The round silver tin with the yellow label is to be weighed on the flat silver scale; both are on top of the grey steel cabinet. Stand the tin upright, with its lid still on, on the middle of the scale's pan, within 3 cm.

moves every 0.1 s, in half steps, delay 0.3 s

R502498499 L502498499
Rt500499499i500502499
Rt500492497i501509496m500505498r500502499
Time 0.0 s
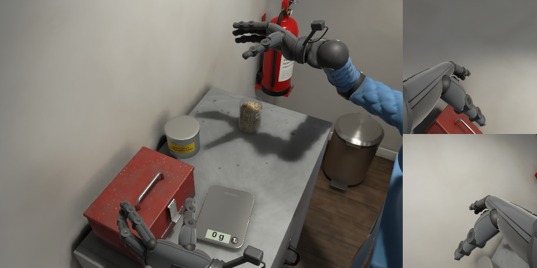C545 R522621453401511489489497599096t517487622i529606624m506607625r482607621e609674471 L475636340471499596592527528096t517513622i529394624m506393625r482393621e525717276

Rt500484491i502518489m500514492r499510495
Rt500481488i502521486m500518487r498517489
Rt500484488i502517486m500517486r498518487
Rt500491492i501509490m500512490r499511491
Rr499508493
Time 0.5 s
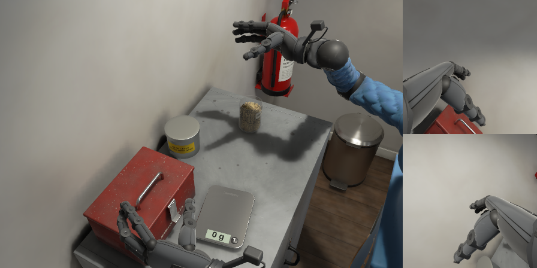C545 R521621453401511489489497599096t517475617i530617618m506616620r481613618e609674471 L475636340471499596592527528096t517513622i529394624m506393625r482393621e525717276

hold
Rt501500500i500499501m500500501r500501499
R496506495500502497500t500505503i499495504m500495504r501495504
R485522492499506490500i499495505m500495505
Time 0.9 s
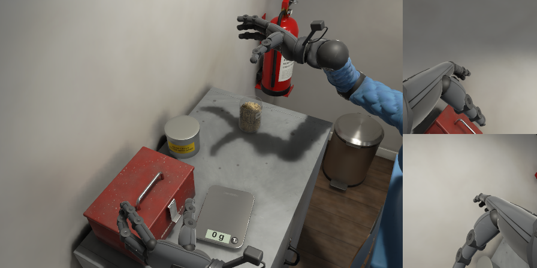C545 R521621453401511489489497599096t516464607i532630606m506631608r480629606e609674471 L475636340471499596592527528096t517513622i529394624m506393625r482393621e525717276

R467542486500510482500t500505504i499495504m500494504r501495504
R449560477501512473500t500504505i499495504m500495504r500496503
R437574472500516466500t500505505i500496502m500498501e430496467
R429586468499520462500t499520510i499488505m500493502e423492458
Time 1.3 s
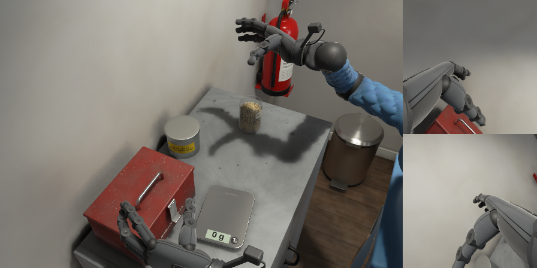C545 R519625452402516492492498600096t517468609i531626610m506627612r480625609e605674469 L475636341471499596592527528096t517513622i529394624m506393625r482393621e525717276

R423590468499520462500t500500501i500499501m500499501e421494449 L503496497
R423590468498520460500t500508504i500496503m500497502e421496441
R426592471498520460500t500520507i500490504m500494502e426498437
R430592475499520462500t500495498i500502499m500501500e432498434
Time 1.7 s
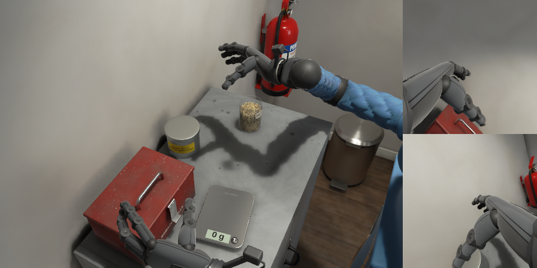C545 R504644447409541504504498600096t516480618i530616615m506620614r480622611e589673460 L475636341471499596592527528096t517513622i529394624m506393625r482393621e525717277

R441588482500516466500t500487494i501507497e443500438
R454574489500514472500e457498445
R468556496499512477500
R482540500500508484500
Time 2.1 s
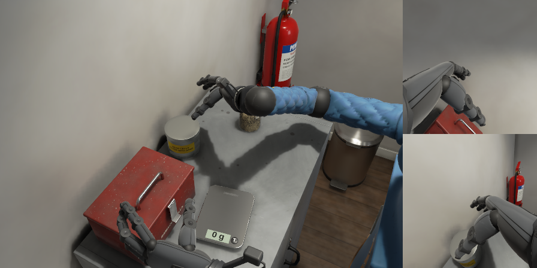C545 R488666442426566516518496598096t516484621i530615617m506619616r480622611e574672446 L475636340471499596592527528096t517513622i529394624m506393625r482393621e525717277

R491522502
R498508501499500498500
hold
R503496500500500500500
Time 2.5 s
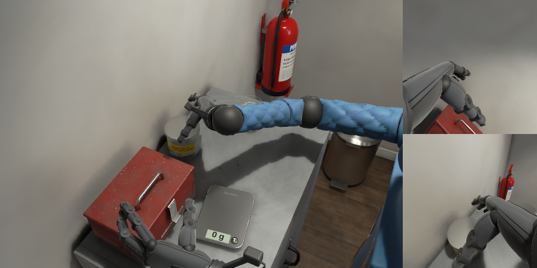C545 R482678441439576521525493597096t516472615i531621614m506622615r480622611e569672439 L475636340471499596592527528096t517513622i529394624m506393625r482393621e525717276

hold
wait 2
R506496500
R507494502
hold
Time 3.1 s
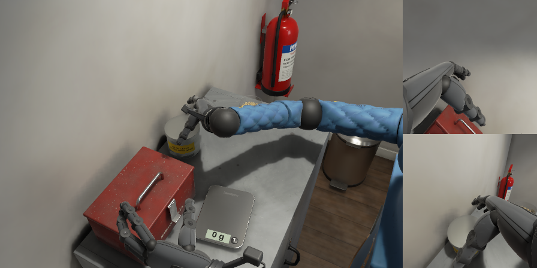C545 R482678441439576521525493597096t516472615i531621614m506622615r480622611e569672439 L475636340471499596592527528096t517513622i529394624m506393625r482393621e525717276

hold
hold
R498508501
R495522504
R490538506
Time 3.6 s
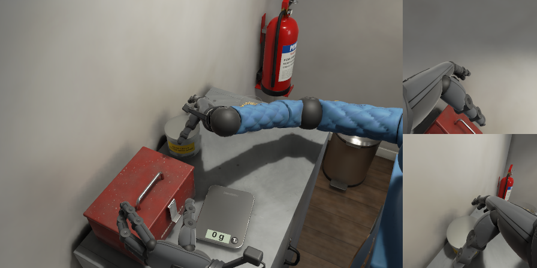C545 R482678441439576521525493597096t516472615i531621614m506622615r480622611e570672440 L475636340471499596592527528096t517513622i529394624m506393625r482393621e525717276

R487544506
R488544505
R491534505
R494524502
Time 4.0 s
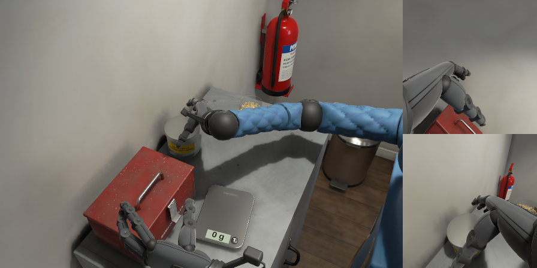C545 R480684442439576521525493597096t516472615i531621614m506622615r480622611e570676438 L475636340471499596592527528096t517513622i529394624m506393625r482393621e525717276

R496514501e497500497
hold
hold
R503496500
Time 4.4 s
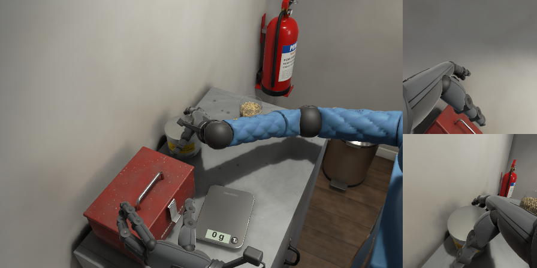C545 R477692443439576521525493597096t516472615i531621614m506622615r480622611e570678437 L475636340471499596592527528096t517513622i529394624m506393625r482393621e525717276

Rt501506502i499494504m500495504r500495504
R503498500t501511505i499488508m500489508r501490507
Rt500511505i499487508m500488508r501489508
Rt500495497i500499499m500487505r501488506
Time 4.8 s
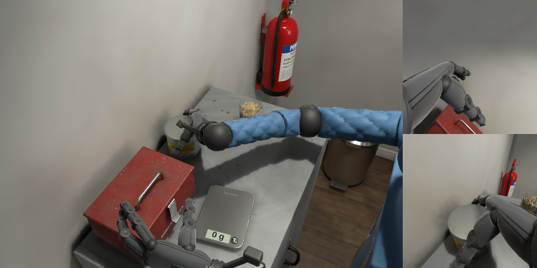C545 R477692443439576521525493597096t517472615i531620615m506621616r481621612e570678438 L475636340471499596592527528096t517513622i529394624m506393625r482393621e525717276

Ri500499499m500487502r501488503
Rt500494497m500488501r501488502
Rt499509505i499490505m500501500r500500501
Rt499532513i498477508m500496501
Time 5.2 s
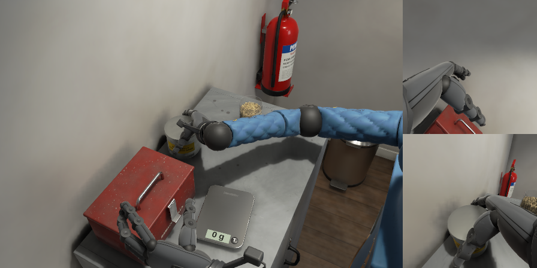C545 R477692443439576521525493597096t517471614i530617617m506607624r482606620e570678438 L475636340471499596592527528096t517513622i529394624m506393625r482393621e525717276

Rt500553513i498468508m500489501
Rt500555509i498466507m500483501
Rt502550506i497462508m500472500r500499500
Rt504552499i496455509m500470500r501493500
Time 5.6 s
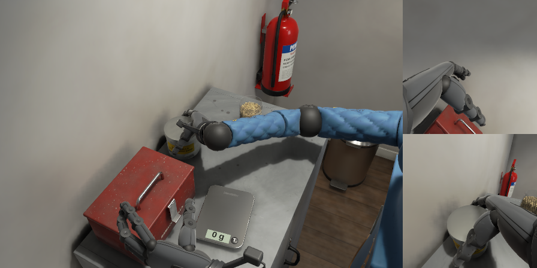C545 R477691443439576521525493597096t516483620i530612619m506606624r482606621e570678437 L476636340471499596592527528096t517513622i529394624m506393625r482393621e525717276

Rt504551498i496453509r501492500
Ri496452509
Rt503545496i496450508m500470499r500493501
R505500496i496451508r500493501
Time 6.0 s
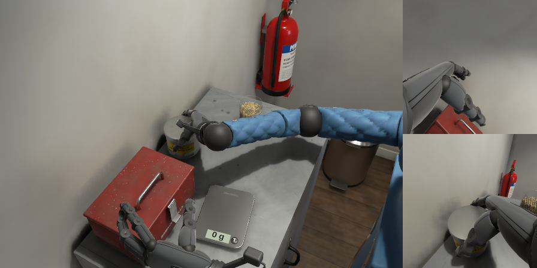C545 R477691443439576522525492596096t516496623i530615619m506606624r483601621e570678437 L475636340471499596592527528096t517513622i529394624m506393625r482393621e525717276

R509488495
R521472490494498500500
R537462482497494500500
R553458473498488501500t504547497i497456505r500494500
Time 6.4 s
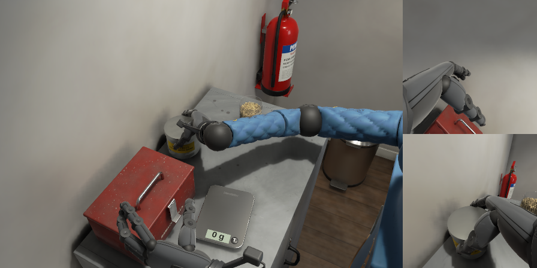C545 R478690443439576522525492597096t516496623i530613620m506605625r483598621e570677438 L475637340471499596592526528096t517513622i529394624m506393625r482393621e525717276

R569460461498480501500e529506538
R575468450499472498500t505547497i497458505r500494500e533508540
R572474442499466498500i497458505m500473498r500493501e533502540
R565480438500462500500e532498535
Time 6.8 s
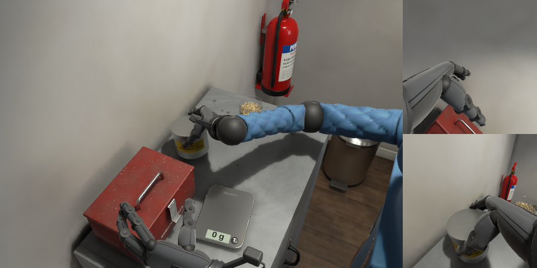C545 R488683436437576515516493599096t515493623i529609622m506603625r483596621e574678444 L475636340471499596592527528096t517513622i529394624m506393625r482393621e525717276

R555484435500462500500e525502526
R547490432500462500500e517506514
R539492428499462498500t501545497i497457506r500493501e512508508
R534492425499462498500i497458506r500493501e506508500
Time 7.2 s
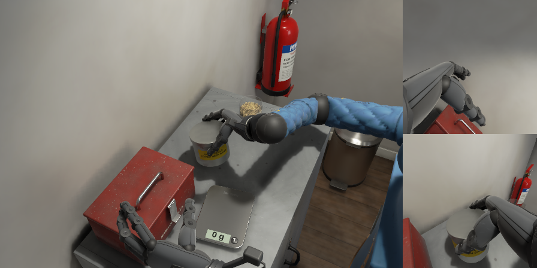C545 R502678423435576498489493599096t518494623i529610622m506604625r483596622e581678451 L476636340471499596592527528096t517513622i529394624m506393625r482393621e525717276

R528494419500462500500i497458506m500471498r500493501e498508494
R520496412500462500500i497458506r500493501e488508486
R512498409500466500500t500544497i497458506r500493501e478506477
R505502412500474500500i497458506r500493501e473504468
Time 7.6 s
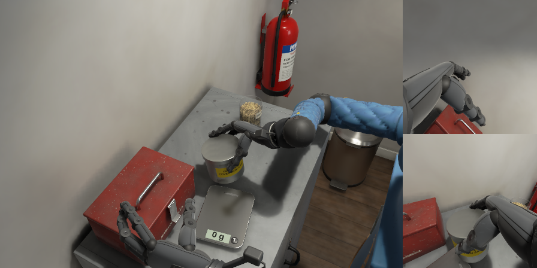C545 R509678406439576480461493592096t518494623i529610622m506604625r483596622e582680451 L475636340471499596592527528096t517513622i529394624m506393625r482393621e525717276

R499504425500482500500i497458506r499493501e473504465
R498506444500490500500t500544497i498458506r499493501e480502473
R497512466i498458506r499492501e487498487
R499510483i498459506r499492501e495496497
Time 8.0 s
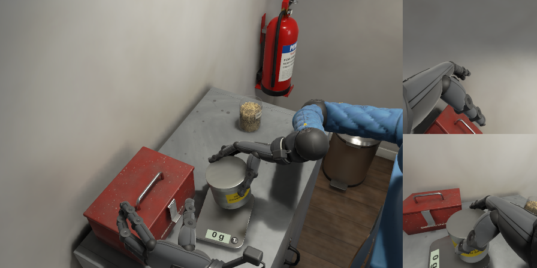C545 R510679387444577468443493582096t518494623i529610622m506604625r483597622e576681445 L475636340471499596592527528096t517513622i529394624m506393625r482393621e525717276

R500502494498500501500t499543497i498459506r499492501e500498503
Ri498459506r499492501
Ri498459506r499492501
Ri498459506r499492501
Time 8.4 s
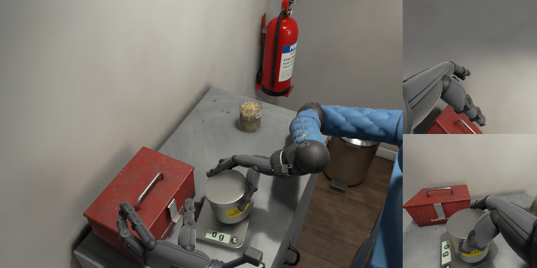C545 R509681381445576467442493581096t517494623i529610622m506604625r483597622e574680442 L475636340471499596592527528096t517513622i529394624m506393625r482393621e525717276

R504500502500500503500i498459506m500470498r499492501
R505504506501500507500i498460506r499492501
R505508509502500512500i498460506r499491501
R505510509503500516500i498460506r499491501
R505512503503500516500i498460506r499491501
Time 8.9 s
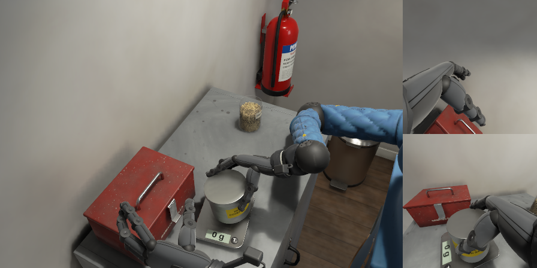C545 R509681382443575467442492581096t517494623i529610622m506604625r483597622e575681444 L475636340471499596592527528096t517513622i529394624m506393625r482393621e525717276

R504512502503500513500i498460506m500469498r499491501
R504510502502500512500i498460506r499491501
R506510500502500509500i498460506r499491501
R504508499i498461506r499491501
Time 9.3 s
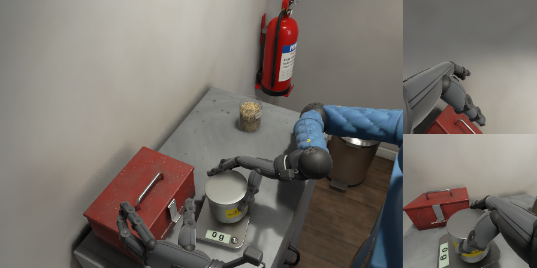C545 R509684383436570468443484581096t517494623i529610622m506604625r483597622e579684446 L475636340471499596592527528096t517513622i529394624m506393625r482393621e525717276

R503506500500500503500i499461506r499491501
Ri499461506r499491501
Ri499461506r499491501
Ri499461506r499491501
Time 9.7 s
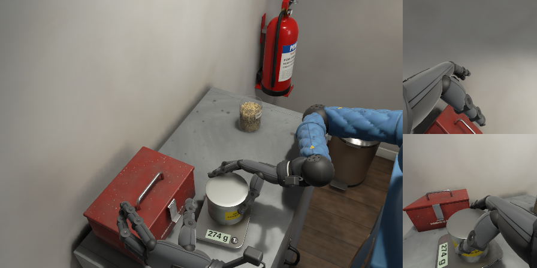C545 R510686383432566469444480581096t517495623i530610622m506604625r483597622e581686447 L475636340471499596592527528096t517513622i529394624m506393625r482393621e525717276

Ri499461506r499491501
Ri499461506r499491501
R503496500500500500500i499461506r499491501
Ri499461506r499491501
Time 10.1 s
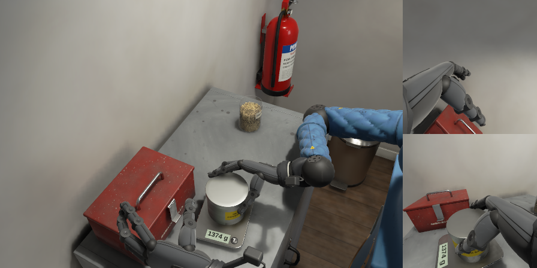C545 R510686383431566469444480581096t517495623i530610622m506604625r483597622e581686447 L475636340471499596592527528096t517513622i529394624m506393625r482393621e525717276

Ri499462506r499491501
R503498500i499462506r499491501
Rt499526501i500477506m500480501r499495501
Rt500504501i500496502m500497501r500499500
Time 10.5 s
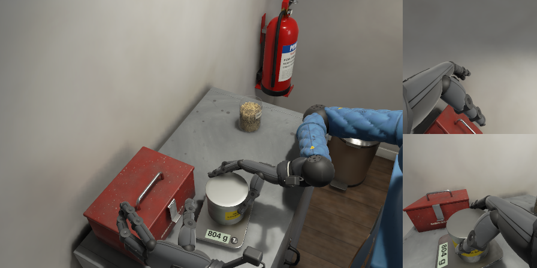C545 R510686383432566469444480581096t517495623i530610622m506604625r483597622e581686447 L475636340471499596592527528096t517513622i529394624m506393625r482393621e525717276

Rt500499500i500501500m500501500r500501500
Rt500499501i500502499m500502500r500502500
Rt500499501i500502499m500502499r500503500
Ri500503498m500502498r500503500
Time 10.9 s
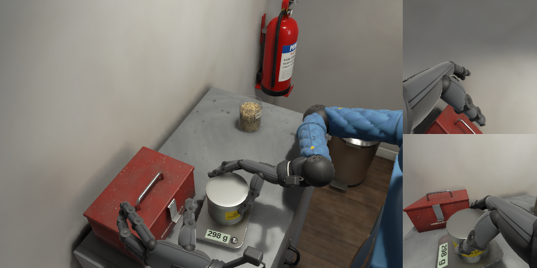C545 R510686383432566469444480581096t517492623i530611622m506605625r483597622e581686447 L475636340471499596592527528096t517513622i529394624m506393625r482393621e525717276

Rt500496498i501507495m500507495r499511498
Rt499486493i501511490m500514490r498516494
Rt499485492i502512488m500514490
Rt499491494i501505493m500508495r499508496
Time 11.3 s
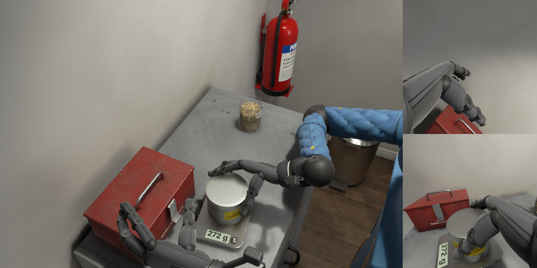C545 R510686383432566469444480580096t518487622i530613620m506609624r483601622e581686447 L475636340471499596592527528096t517513622i529394624m506393625r482393621e525717276

Rt500499499i500498501m500499501
Rt500503502i499494506m500495505r500501499
Ri499493506m500495504
hold
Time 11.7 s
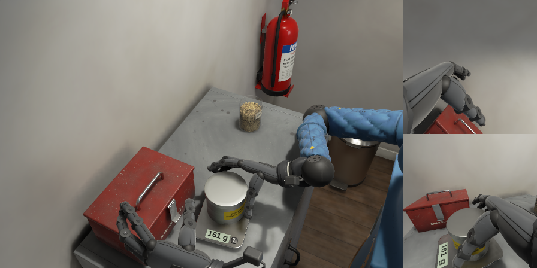C545 R510686383432566469444480581096t516473614i531624610m506623614r481616616e581687447 L475636340471499596592527528096t517513622i529394624m506393625r482393621e525717276

hold
hold
Rt500500499
hold
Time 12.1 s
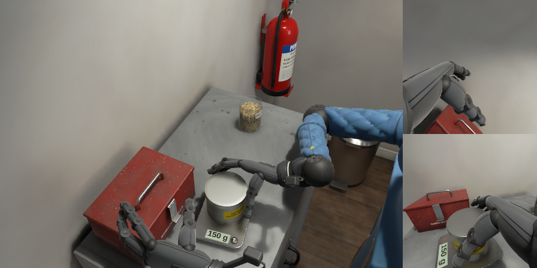C545 R510686383432566469444480581096t517477617i530616617m506617619r481617615e581686447 L475636340471499596592527528096t517513622i529394624m506393625r482393621e525717276

R504494502t500494497i501506496m500506496r499506496
R508486504t500492495i501507495m500507495r499507495
R515474506
R522456508
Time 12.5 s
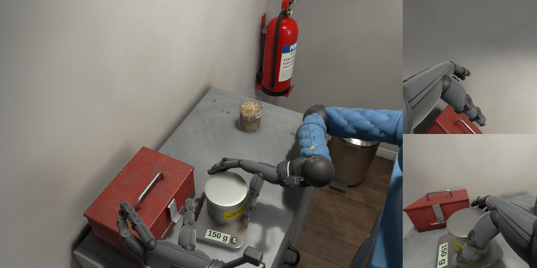C545 R510686383432566469444480581096t517478617i530616617m506617619r481617615e581686447 L475636340471499596592527528096t517513622i529394624m506393625r482393621e525717276

R529440512e492468509
R537428516e492460512
R542426519502500499500e493460511
R544428518e495460512
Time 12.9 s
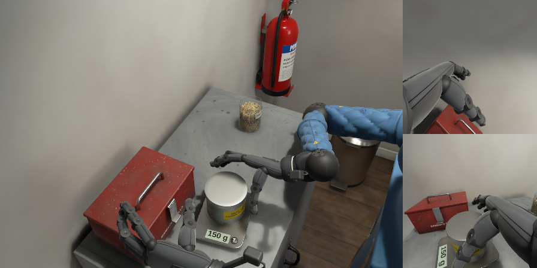C545 R513679385432566469444480581096t517470612i531623612m506624614r480624610e580682448 L475636340471499596592527528096t517513622i529394624m506393625r482393621e525717276

R540438516500500500500e500450518
R529456512e504446523
R519474507e507456520
R510488502
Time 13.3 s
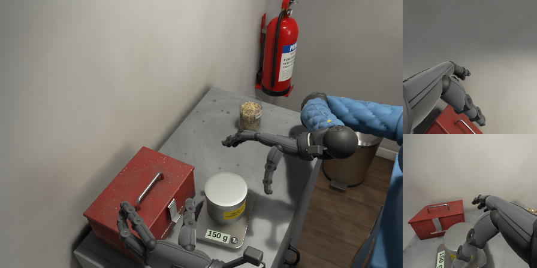C545 R522664389432566469444480580096t517470612i531623612m506624614r480624610e579673451 L475636340471499596592527528096t517513622i529394624m506393625r482393621e525717276

hold
R503498500
hold
hold
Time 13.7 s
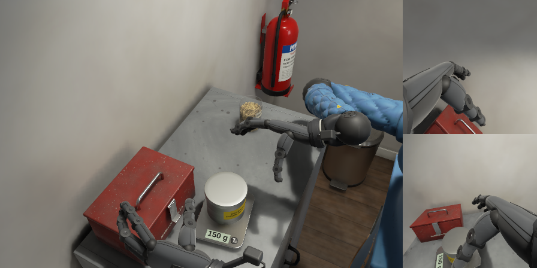C545 R525659390432566469444480581096t517470612i531623612m506624614r480624610e579667453 L475636340471499596592527528096t517513622i529394624m506393625r482393621e525717276

hold
hold
hold
hold
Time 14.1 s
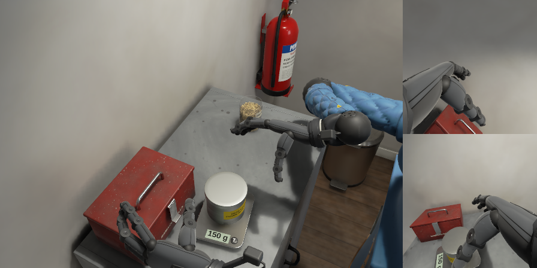C545 R525659390432566469444480581096t517470612i531623612m506624614r480624610e579667453 L475636340471499596592527528096t517513622i529394624m506393625r482393621e525717276

hold
hold
hold
hold
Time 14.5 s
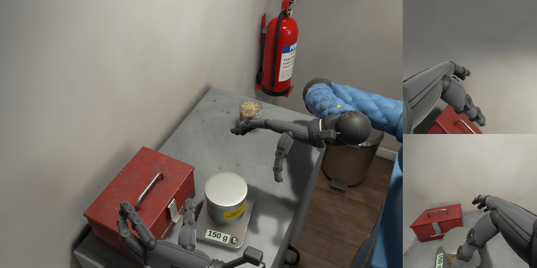C545 R525659390432566469444480581096t517470612i531623612m506624614r480624610e579667453 L475636340471499596592527528096t517513622i529394624m506393625r482393621e525717276

done
